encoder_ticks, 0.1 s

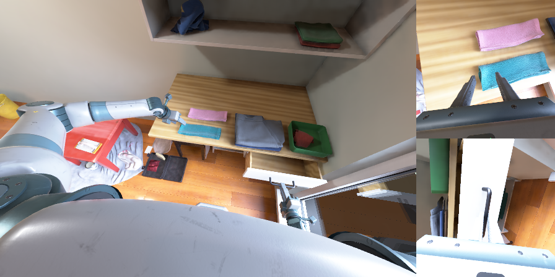R joints -32 17 4 91 -31 4 138, 395 -395 713, 89 0 -45, -45 -1 -89, 12. L joints 59 53 -88 102 50 -49 55, 635 287 885, 39 -18 -90, -12 -98 14, 56. Torso joints 871. Base. Head 10 58. Camera 124 11 1582, 52 9 -85, 17 -98 0
1689,2240,2090,3088,1690,2093,3620,12,2715,2654,1045,3206,2621,1486,2672,56,871,0,0,2048,2162,2708

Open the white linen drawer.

1643,2219,2118,3105,1692,2124,3605,0,2714,2655,1045,3207,2619,1486,2673,56,872,0,0,2048,2162,2708
